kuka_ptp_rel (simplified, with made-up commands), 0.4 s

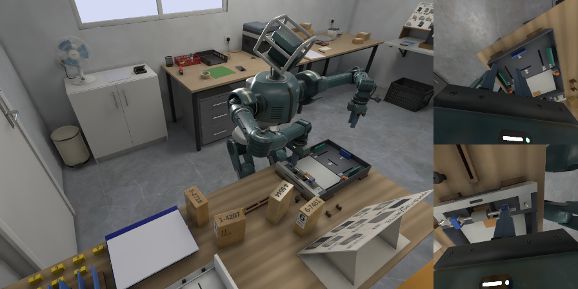R joints 95 23 -102 129 -93 79 14, 283 -46 872, 0 0 -100, -100 -2 0, 0. L joints 105 83 -87 134 104 -102 -78, 297 314 991, 0 0 -100, 76 -65 0, 35. Torso joints 341. Base. Camera 879 -807 1673, -70 38 -61, 49 87 -2

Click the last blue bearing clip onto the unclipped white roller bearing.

R: PTP_REL {A1 -1.12, A2 -0.25, A3 -1.07, A4 -0.52, A5 -1.62, A6 -0.60, A7 -0.01}
L: PTP_REL {A1 -0.04, A2 -0.12, A3 -0.04, A4 -0.23, A5 -0.02, A6 -0.01, A7 -0.11}
